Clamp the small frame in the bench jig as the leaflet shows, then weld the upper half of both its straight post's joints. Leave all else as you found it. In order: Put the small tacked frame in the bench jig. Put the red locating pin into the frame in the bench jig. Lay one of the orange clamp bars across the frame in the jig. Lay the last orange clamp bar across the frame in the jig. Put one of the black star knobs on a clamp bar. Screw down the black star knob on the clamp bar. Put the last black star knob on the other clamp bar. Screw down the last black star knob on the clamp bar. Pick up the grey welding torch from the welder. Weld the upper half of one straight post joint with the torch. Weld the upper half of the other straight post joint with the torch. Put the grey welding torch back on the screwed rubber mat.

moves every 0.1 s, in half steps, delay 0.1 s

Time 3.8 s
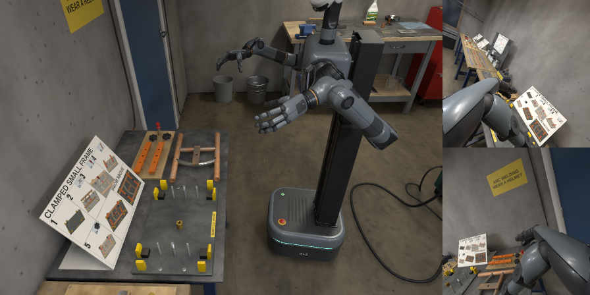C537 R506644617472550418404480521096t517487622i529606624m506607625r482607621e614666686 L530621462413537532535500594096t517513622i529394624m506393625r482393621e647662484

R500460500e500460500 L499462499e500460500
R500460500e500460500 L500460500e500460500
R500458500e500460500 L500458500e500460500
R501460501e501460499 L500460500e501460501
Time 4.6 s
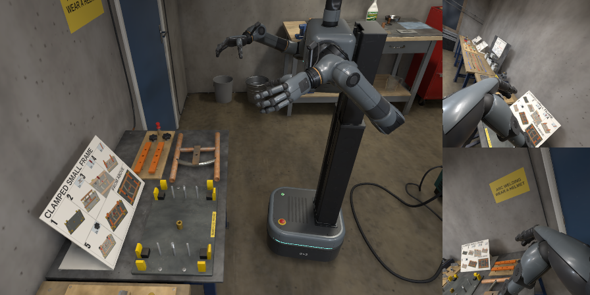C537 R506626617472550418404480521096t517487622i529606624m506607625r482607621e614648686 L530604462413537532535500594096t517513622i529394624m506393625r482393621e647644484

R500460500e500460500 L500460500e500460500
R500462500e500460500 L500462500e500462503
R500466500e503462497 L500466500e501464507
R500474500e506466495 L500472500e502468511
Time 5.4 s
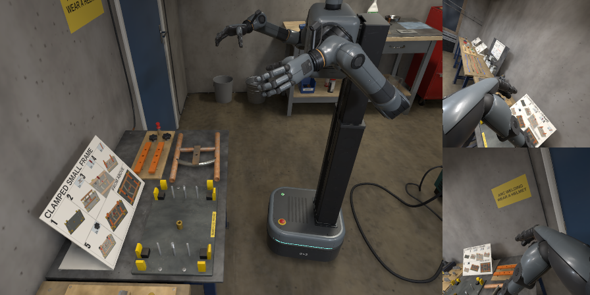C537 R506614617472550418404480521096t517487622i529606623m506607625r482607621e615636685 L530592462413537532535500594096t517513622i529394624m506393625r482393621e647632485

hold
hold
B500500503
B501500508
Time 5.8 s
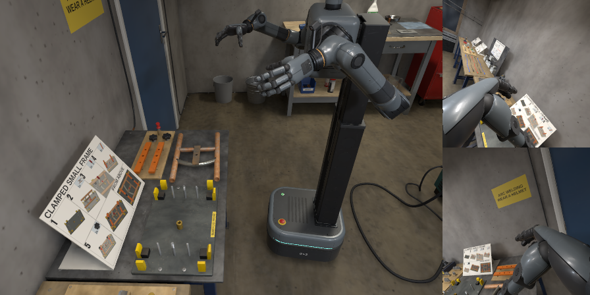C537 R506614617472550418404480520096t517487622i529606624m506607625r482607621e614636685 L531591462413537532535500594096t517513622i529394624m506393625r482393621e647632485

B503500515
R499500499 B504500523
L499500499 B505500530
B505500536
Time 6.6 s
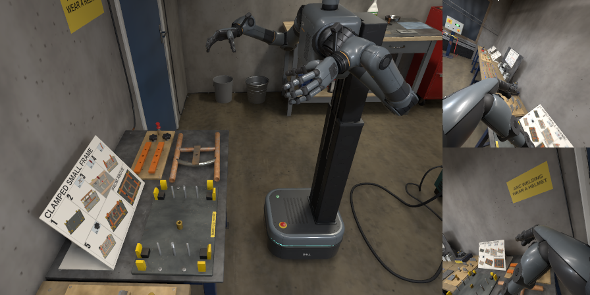C537 R494614593489550414402480501096t517487622i529606624m506607625r482607621e587636682 L550591446408537514515500599096t517513622i529394624m506393625r482393621e659632493

L499500499 B510501563
B511501567
R500498497 B511501570
B512501573
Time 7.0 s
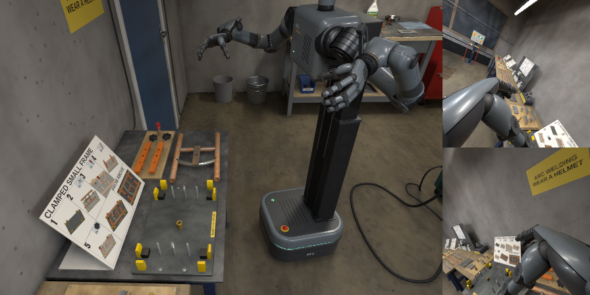C537 R488614567506550414404480481096t517487622i529606624m506607625r482607621e560636673 L571591435407537495495500600096t517513622i529394624m506393625r482393621e669632502

L503500500 B513501577
B513501579
B513501582
B513501583
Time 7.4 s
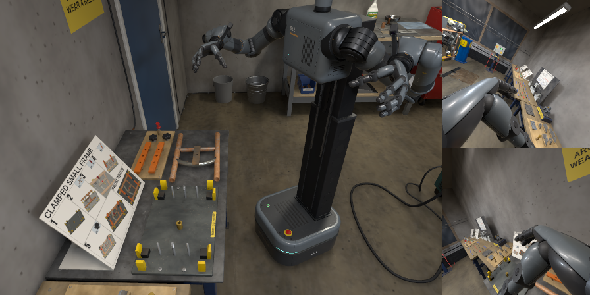C537 R486614535527550418411480459096t517487622i529606624m506607625r482607621e532636655 L600591427411537473471500596096t517513622i529394624m506393625r482393621e678632516

B513501584
B513501584
B514501584
B514501583
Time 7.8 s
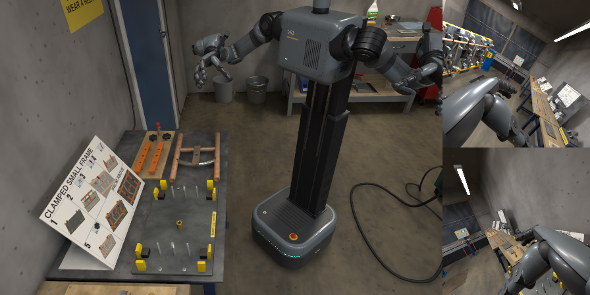C537 R494614502547550428425480437096t517487622i529606624m506607625r482607621e507636630 L631591426421537452448500585096t517513622i529394624m506393625r482393621e684632532

B513501582
B513501579
B513501577
B512501574
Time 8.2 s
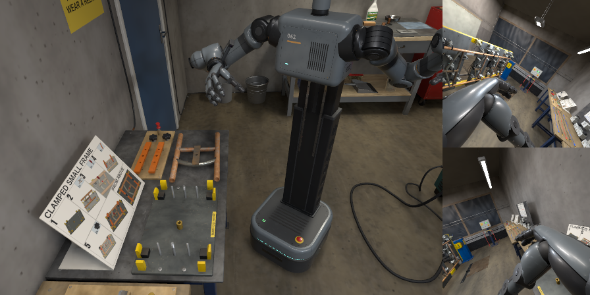C537 R509614473563550441442480421096t517487622i529606624m506607625r482607621e490636600 L660591433435537434429500570096t517513622i529394624m506393625r482393621e686632549

B511501571
B511501567
B510501563
L499500499 B509501557
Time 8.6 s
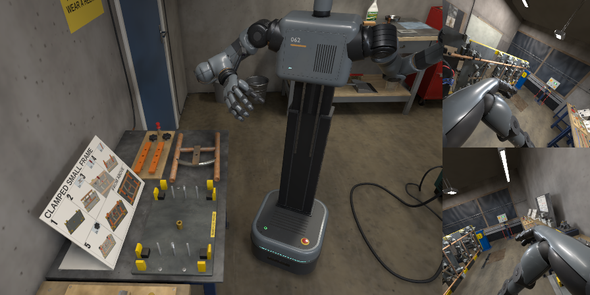C537 R527614452574550456460480411096t517487622i529606624m506607625r482607621e482636572 L683591445450537422416500554096t517513622i529394624m506393625r482393621e684632563

B508501552
R500500503 B508501547
B507501541
B506501535
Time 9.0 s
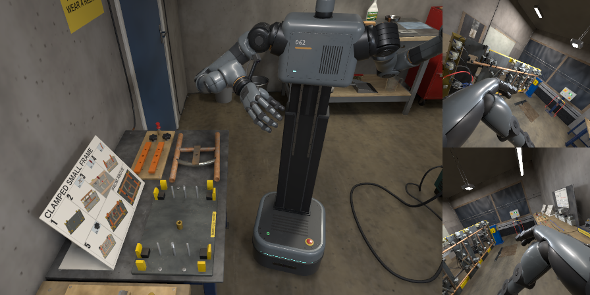C537 R542614440580550467474480406096t517487622i529606624m506607625r482607621e480636552 L698592455462537415409500541096t517513622i529394623m506393625r482393621e681632573

B505501529
R499498501 B503501523
B502501515
R497500503 L497498500 B501501509
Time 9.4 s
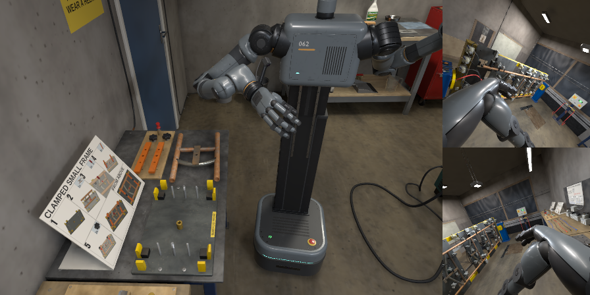C537 R549614435582551473480480404096t517487622i529606624m506607625r482607621e480636543 L704592461468537413406500534096t517513622i529394623m506393625r482393621e679632577

B501501503
B504501495
B509501485
B514500474
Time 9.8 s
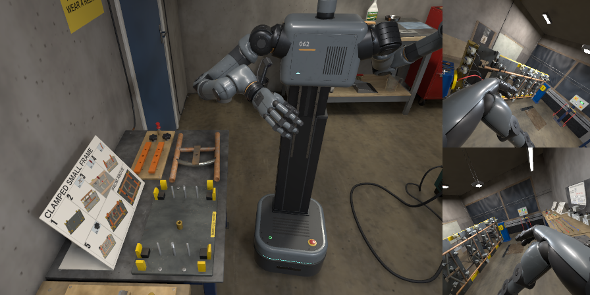C537 R548614434582550472480480404096t517487622i529606624m506607625r482607621e480636542 L703591459468537413406500534096t517513622i529394623m506393625r482393621e680632575

R497502494 B519500463
L496500493 B524500455
B528499447
L497500497 B532498437
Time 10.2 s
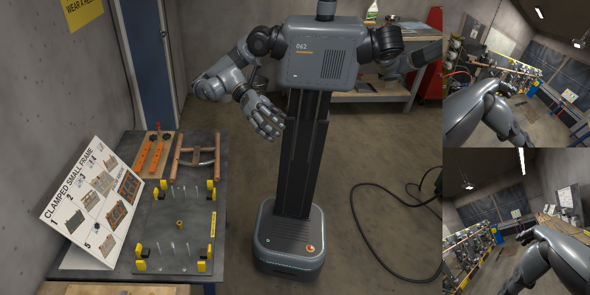C537 R533614430578550463469480407096t517487622i529606624m506607625r482607621e477636545 L690591437458537417411500545096t517513622i529394623m506393625r482393621e680632555

R497500500 B537498430
L497500497 B540497427
B543497422
R496502498 L495500497 B545496418
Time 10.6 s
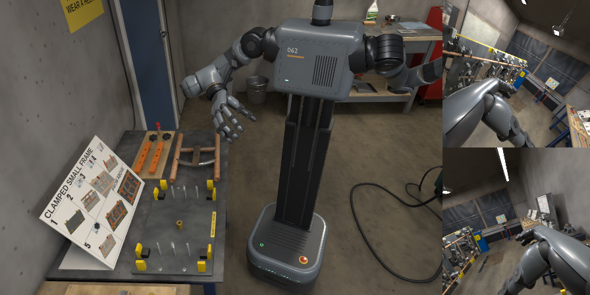C537 R505614428569551448451480415096t517487622i529606624m506607625r482607621e474636553 L660591403442537427422500562096t517513622i529394623m506393625r482393621e675632521

B547496416
B548495414
B549495415
B549495417
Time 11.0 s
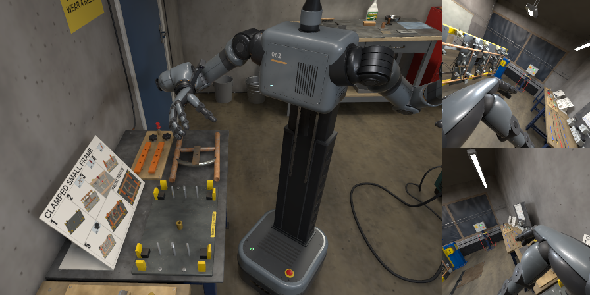C537 R471614435554551432431480430096t517487622i529606624m506607625r482607621e473636563 L615591371426537444440500580096t517513622i529394623m506393625r482393621e659632481

B548495420
B546495423
B544495427
B542496433
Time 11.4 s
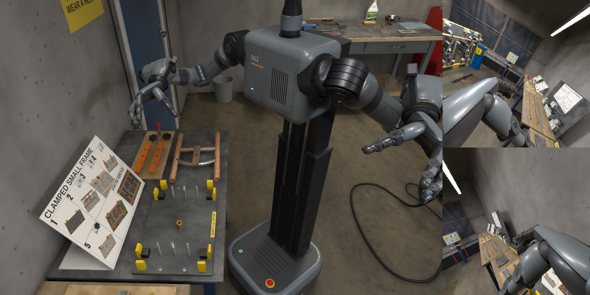C537 R441614448536551421416480449096t517487622i529606624m506607625r482607621e474636572 L564592351414537464461500592096t517513622i529394623m506393625r482393621e634632448

L503498503 B539496439
B535497445
L504500502 B531497451
B527497458
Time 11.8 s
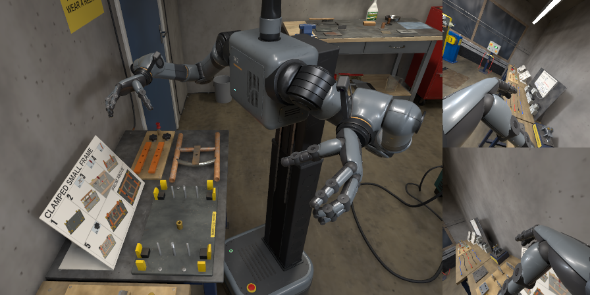C537 R420614463521550416408480465096t517487622i529606624m506607625r482607621e475636579 L524592345409537480479500598096t517513622i529394623m506393625r482393621e610632427

R504498502 B522498465
R503498500 B517498475
R504498499 L506498500 B512498483
R506498497 L507500499 B507498490
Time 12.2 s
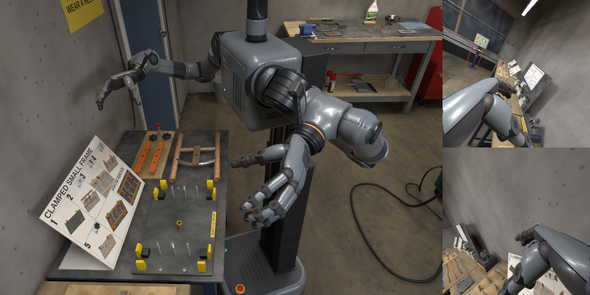C537 R411614471513550415406480474096t517487622i529606623m506607625r482607621e476636582 L504591345408537488487500599096t517513622i529394623m506393625r482393621e597632419

hold
hold
L504498502
hold
